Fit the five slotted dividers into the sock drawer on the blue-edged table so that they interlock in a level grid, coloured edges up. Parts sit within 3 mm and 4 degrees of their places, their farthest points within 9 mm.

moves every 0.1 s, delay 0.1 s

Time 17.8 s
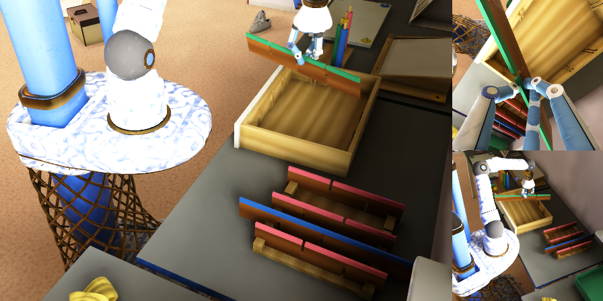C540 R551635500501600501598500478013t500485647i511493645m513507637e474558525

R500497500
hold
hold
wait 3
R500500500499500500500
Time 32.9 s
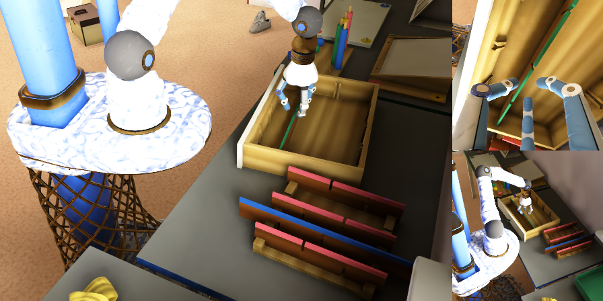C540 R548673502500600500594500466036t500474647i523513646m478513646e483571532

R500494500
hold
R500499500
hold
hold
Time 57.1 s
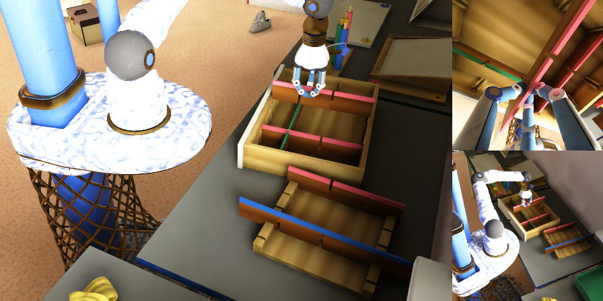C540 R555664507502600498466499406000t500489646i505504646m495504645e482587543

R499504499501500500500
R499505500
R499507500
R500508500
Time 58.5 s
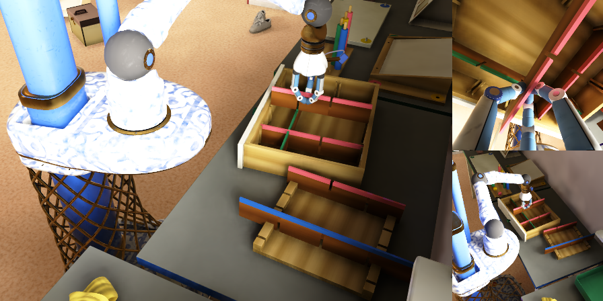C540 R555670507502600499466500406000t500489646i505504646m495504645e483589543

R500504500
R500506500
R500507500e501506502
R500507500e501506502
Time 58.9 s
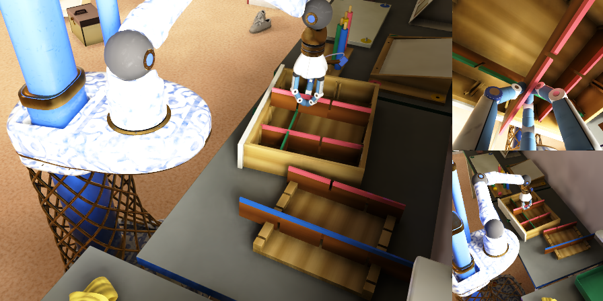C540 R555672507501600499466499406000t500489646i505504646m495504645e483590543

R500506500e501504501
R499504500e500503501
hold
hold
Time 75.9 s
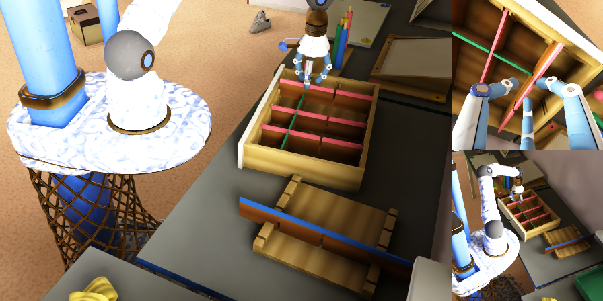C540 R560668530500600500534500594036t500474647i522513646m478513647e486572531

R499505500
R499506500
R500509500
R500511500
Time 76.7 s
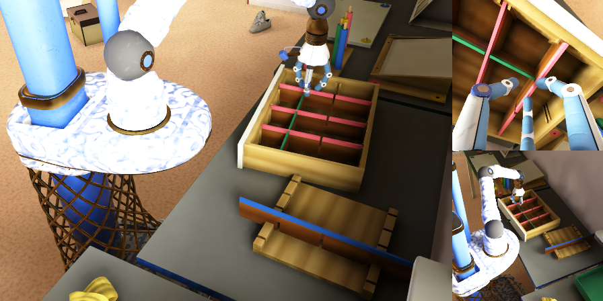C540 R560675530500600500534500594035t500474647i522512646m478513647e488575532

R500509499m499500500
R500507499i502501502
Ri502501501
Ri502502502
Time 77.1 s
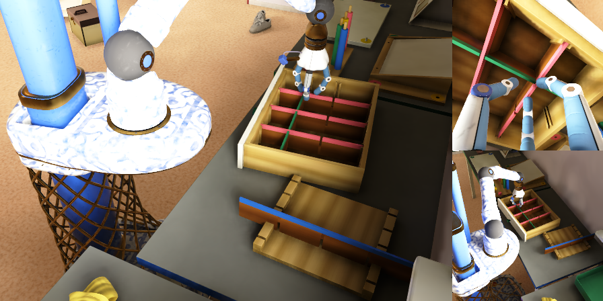C540 R560678530500600500534500594035t500474647i522512646m478513646e489577532

hold
Rm498500501
hold
R500501500
R500497499500500500500m497500501
R500491499
R499486497i500501500m500501500e495494500
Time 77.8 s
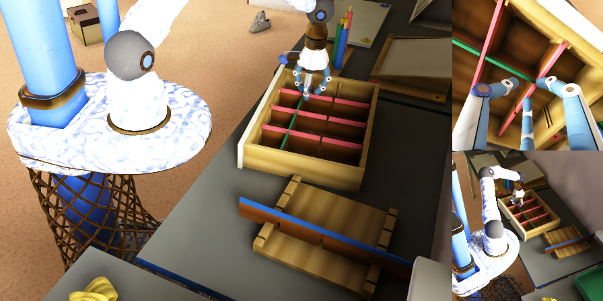C540 R560677530499600501534500594037t500474647i523513648m477513647e489576532

R499484492i499499499m501500500
R499484484
R498488472500501500500i499499499
R497494461500502500500
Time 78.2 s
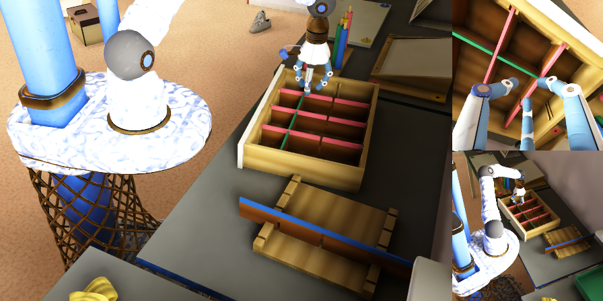C540 R560671526500600501534499594037t500474647i523513647m477513647e487572530

R496498450e507490485
R496500442499502500500e510491483
R495499438e512491479
R495500436500502500500e514492476
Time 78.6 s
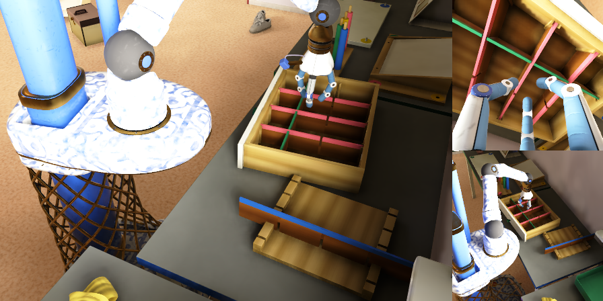C540 R558669505500600501536499593036t500474647i522513647m477513647e490567523

R495500436500502500500e516494474
R495500437499502500500e517496474
R495499437499502500500e518497473
R495499437499502501500e519499471
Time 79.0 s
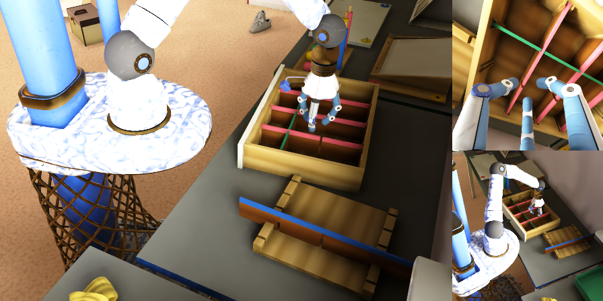C540 R556669478500600501539499592036t500474647i522513647m477513647e496564512

R496500436499502500500e519502469
R496500438499502500500e518504468
R495500437499502500500e518505466
R495500436499502500500e517507464
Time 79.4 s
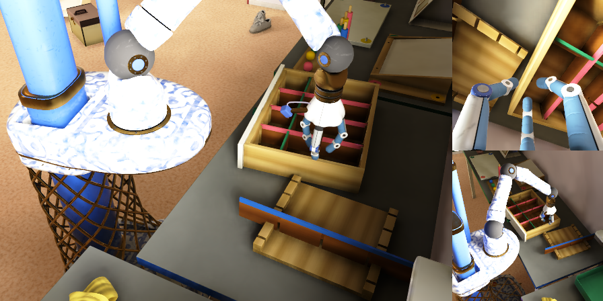C540 R554669450500600501541499591036t500474647i522513647m477513647e505564498

R495500438500502500500e516509463
R495501439500502500500e515511462
R496504440499502499500e514513461
R496506446499502499500e512515463
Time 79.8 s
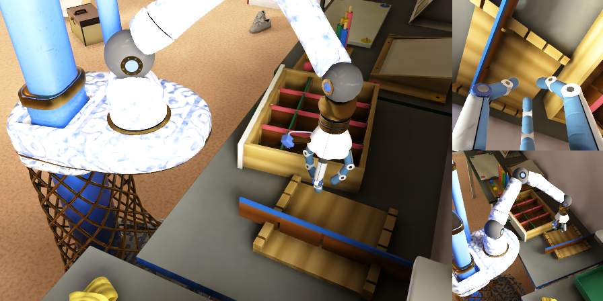C540 R552670423500600501544499590036t500474647i522513647m477513647e512568481

R496508457499502500500
R497509467
R499509479
R499507489
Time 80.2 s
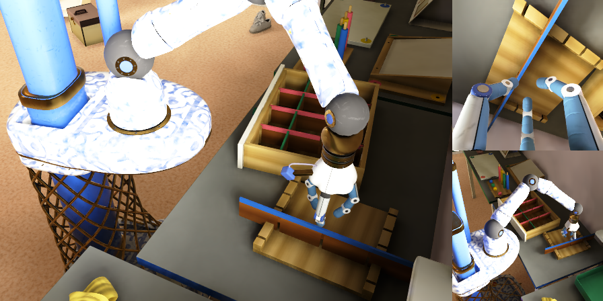C540 R551673403500600501546500589036t500474647i522513647m477513647e516574467

R500504496
hold
hold
hold
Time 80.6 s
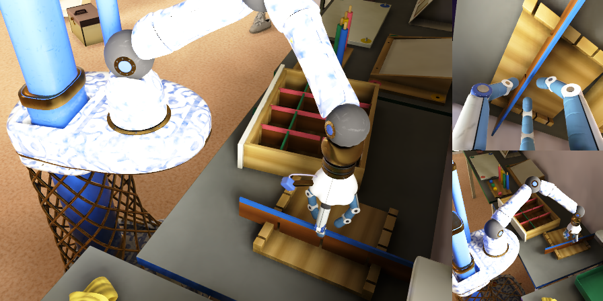C540 R551675400500600500546500589036t500474647i522513647m477513647e517576464

R500502500t500506500i496498500m505497500
R501505500
R502510500t500506500i496497500m505497500
R503514500500501500500t500506500i495497500m505497500
R502516499t500506500m505497500
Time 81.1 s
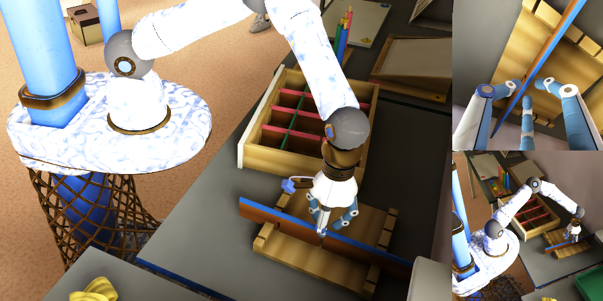C540 R551678400500600500546500589027t500479647i519511647m481510647e518577464

R500515499t500506500i495498500m505497500e505510499
R500511500t500506500i495497500m506497500
R500506500t500506500i495497500m506497500
Rt500506500i495497500m506497500
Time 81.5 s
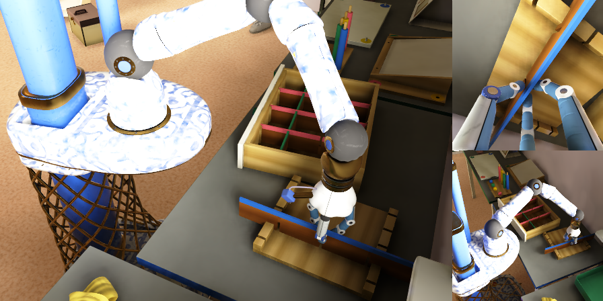C540 R552684400500600500547500588014t500487647i514508647m487507647e520581463

Rt500501499i495497499m506496499
Ri500500499m506495499
Rt500509496i493495496m508494495
Rt500522489i481488487m519487485
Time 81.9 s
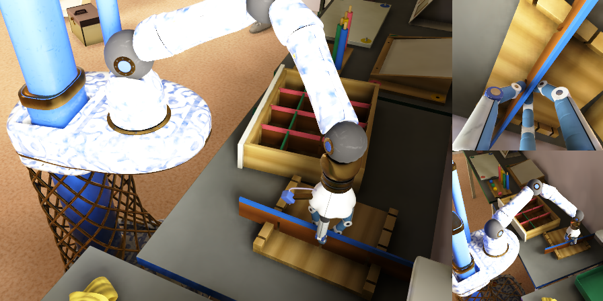C540 R552684400500600500547500588007t500487648i510506647m492506648e520581463

R500500500t500530481i470482474m530481471
Rt500531478i469481471m530479468
Rt500530479m530479470
hold
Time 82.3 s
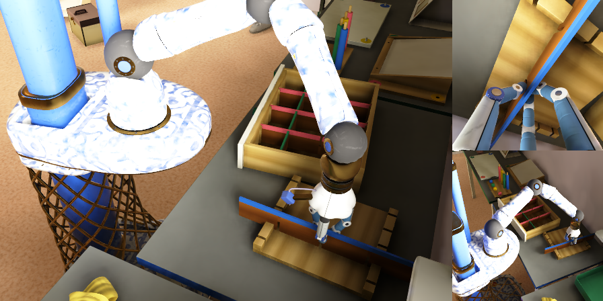C540 R552685400500600500547500588000t500491647i506505645m496505646e520581463

Ri473481473m528480470
R500499501
R500496500i473481474m528480471
R500493500
R500488500
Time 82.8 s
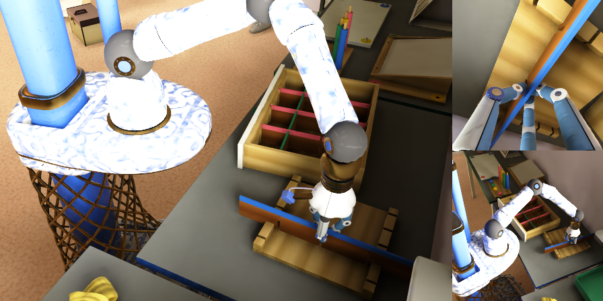C540 R552684400500600500547500588000t500491647i504506644m497505645e520581463

R500484500
R500483500
R500487500m529480470
R500493500
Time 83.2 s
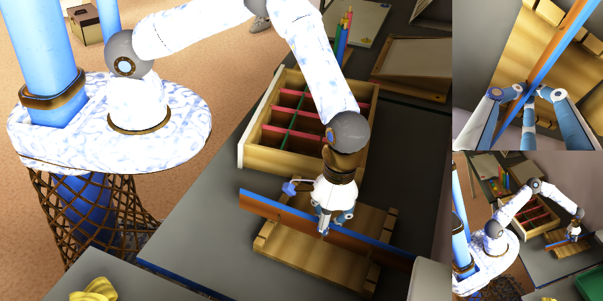C540 R552678400500600500547500588000t500491647i504506644m497506645e518578464

hold
hold
R500496500
R500491500
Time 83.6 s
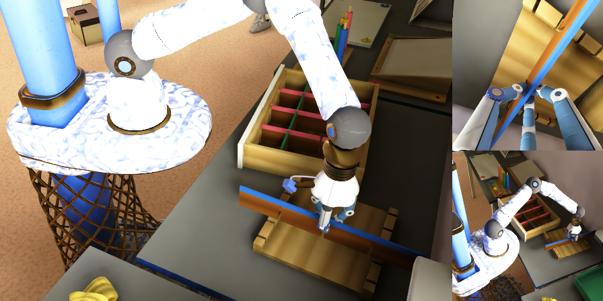C540 R552676400500600500547500588000t500491647i504506644m497506645e518577464

R500480500
R500470501e494488506
R501465505500502500500e492486510
R502466511500505500500e491485513
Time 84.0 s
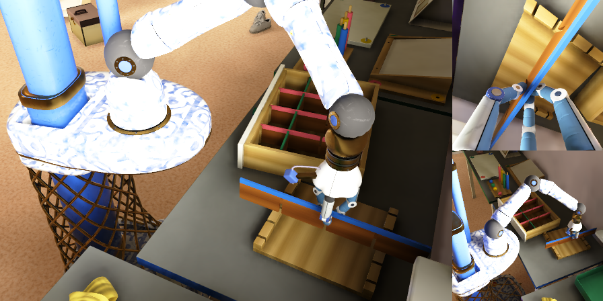C540 R552668400500600500547500588000t500491647i504506644m497506645e516573465

R504475524500510500500e493488522
R507487537500515500500e495492531
R511495550500519501500e495495539
R512499559500523501500e494498544
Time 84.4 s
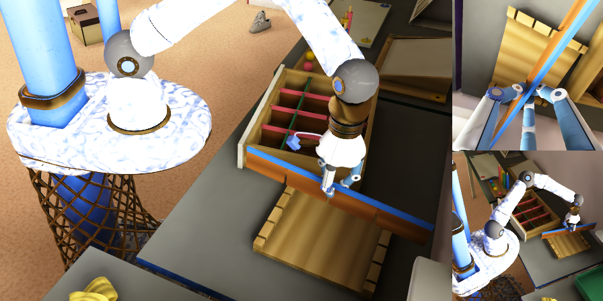C540 R554658410500600500559500581000t500491647i504506644m497506645e512568475

R512500563500525500500e492500546
R512500563500526500500e490503545
R512500563500526501500e489505543
R512500564500526501500e488507541
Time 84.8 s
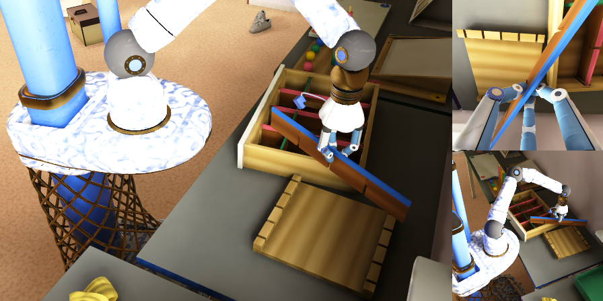C540 R559657436500600499584501555000t500491647i504506644m497506645e509567495

R512500563500525500500e488509539
R513500563500526500500e487511537
R513500564500526500500e487513534
R512500563500526500500e487514531
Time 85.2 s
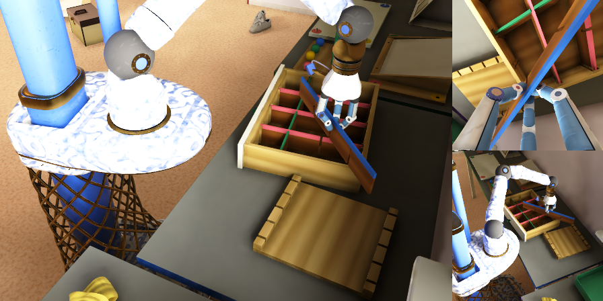C540 R564657464499600498598502519000t500491647i504506644m497506645e503571512

R512500562500525500500e489516528
R511501558500524500500e491516523
R510505548500520500500e494514517
R507508536500515499500e497513513
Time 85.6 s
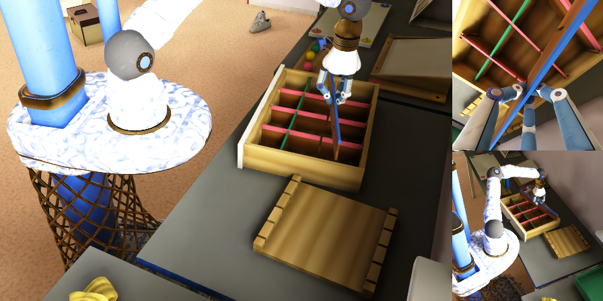C540 R569658491497600498598502482000t500491647i504506644m497506645e498578525

R505510521501509499500
R502512511501505500500
R501510503
R500509500
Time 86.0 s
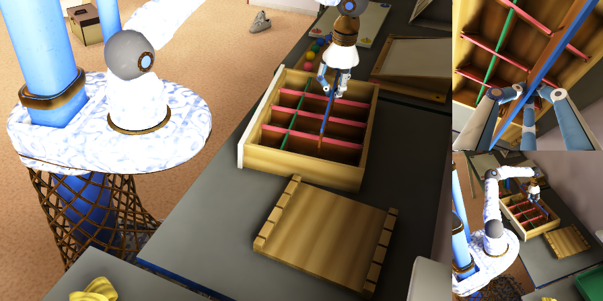C540 R571662502497600498594502466000t500491647i504506644m497506645e498583529

R500506499
hold
R500500500
hold
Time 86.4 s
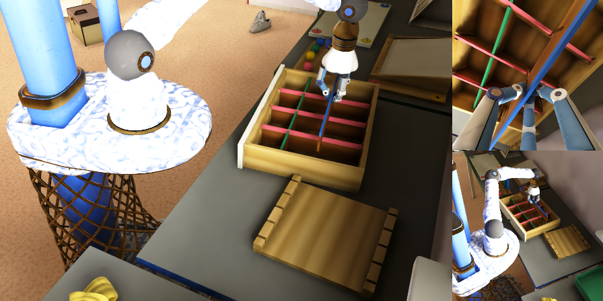C540 R571665502497600498594502466000t500491647i504506644m497506645e498584529

hold
R499501499
R499503499501501499500
R499504499
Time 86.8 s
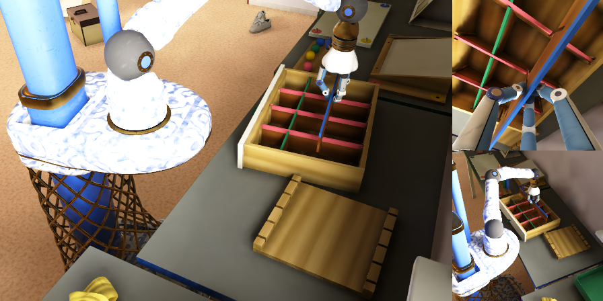C540 R571665502497600499594502466000t500491647i504506644m497506645e498584529

R498504499501501500500
R499506499
R500508499
R500506500
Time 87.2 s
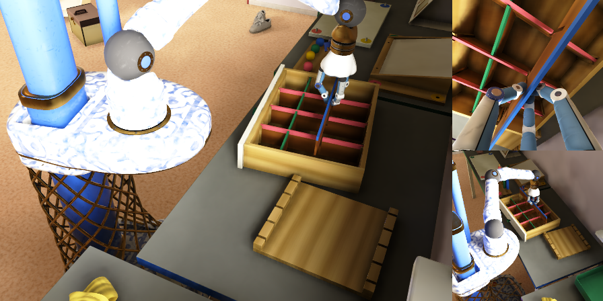C540 R571667502498600500593502465000t500491647i504506644m497506645e498584529

hold
hold
hold
R500500499
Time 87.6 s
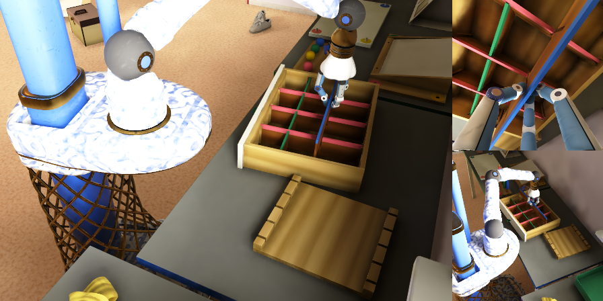C540 R571669502498600500594502465000t500491647i504506644m497506645e499585529

hold
hold
hold
R500500500
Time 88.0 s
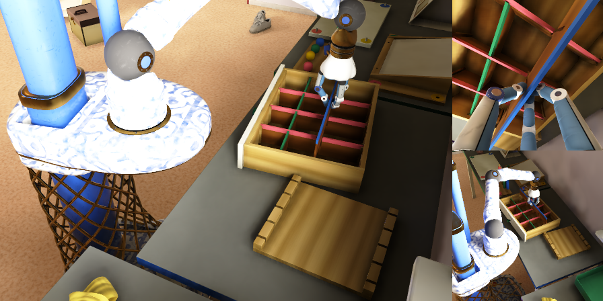C540 R571669502498600500594502465000t500491647i504506644m497506645e499585529

hold
hold
hold
hold
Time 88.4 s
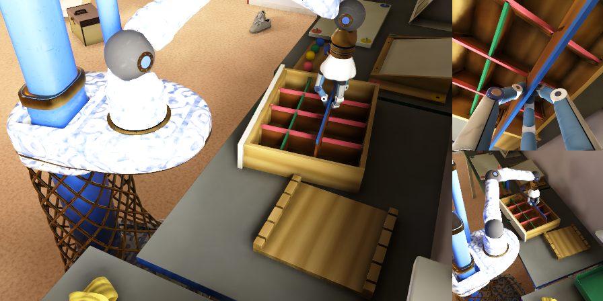C540 R571669502498600500594502465000t500491647i504506644m497506645e499585529

R500498499
R500496499
R499493500
R499491500e498499501
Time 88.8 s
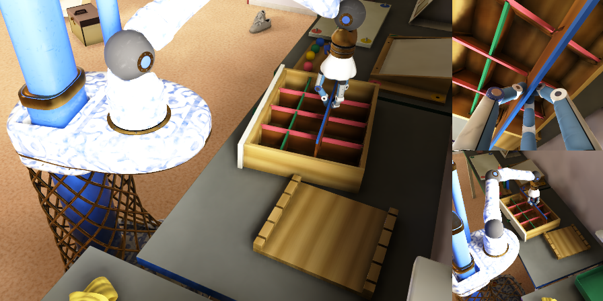C540 R571669501498600500594502465000t500491647i504506644m497506645e499585529

R500492500
R500495500
hold
R500499500
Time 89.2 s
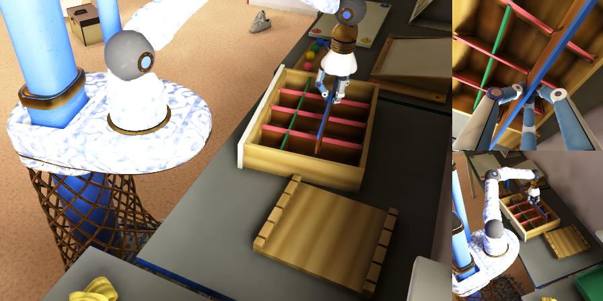C540 R571666501498600500594502465000t500491647i504506644m497506645e498584529

hold
hold
R500501500
R500502501
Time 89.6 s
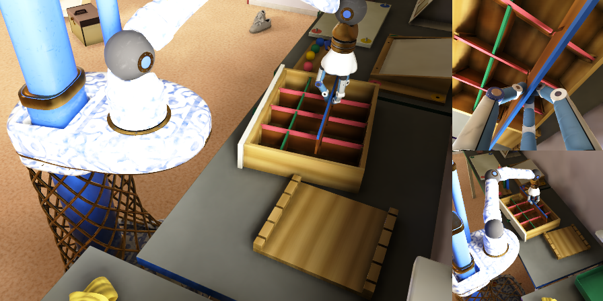C540 R571666501498600500594502465000t500491647i504506644m497506645e498584529

R501503501500500501500
R501503500
R500506500
R500508500
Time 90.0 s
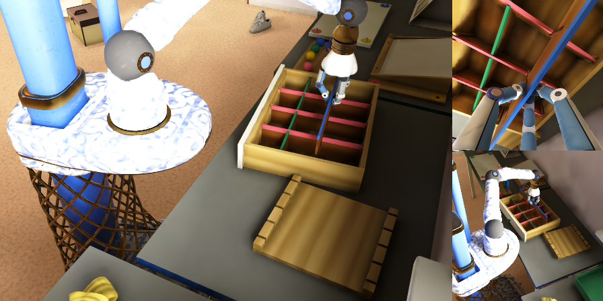C540 R571667502497600500594503465000t500491647i504506644m497506645e499585529

R500506500
hold
hold
hold
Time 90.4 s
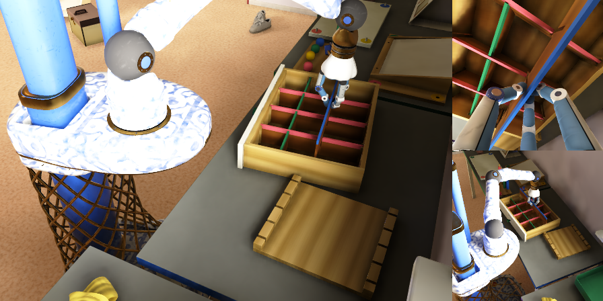C540 R571669502497600500593503465000t500491647i504506644m497506645e499586529

R500501499499500500500
R500502499
R500503499499500500500
R499505499
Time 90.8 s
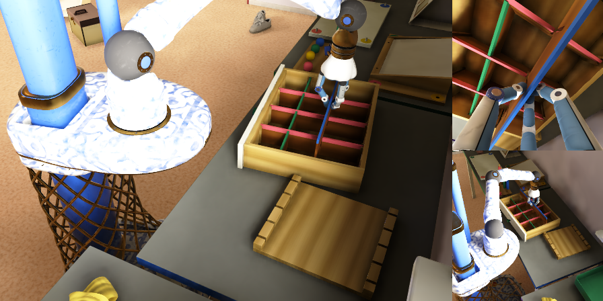C540 R571670502497600499594503465000t500491647i504506644m497506645e499586529

R499507500
R500508500
R500509500
R500512500
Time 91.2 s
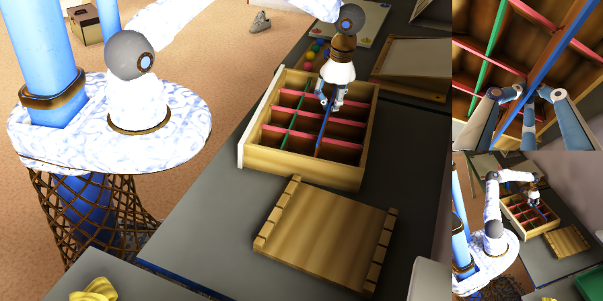C540 R571673502497600499593502465000t500491647i504506644m497506645e500588529

R500510500
R500509500
hold
hold
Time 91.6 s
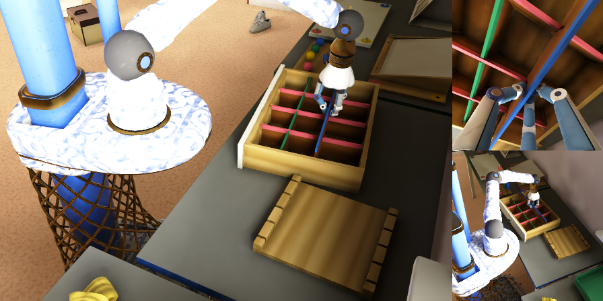C540 R571676501497600499593502465000t500491647i504505644m497506645e500589529

hold
R500501500t500516491i485490489m516488488
R500500500t500499500i499500500m501500500
Ri501500500m499500500
Rt500499500i501500500m499500500
Rt500499499i502500499m499500499
R500499500t500498499i502501499m499500499
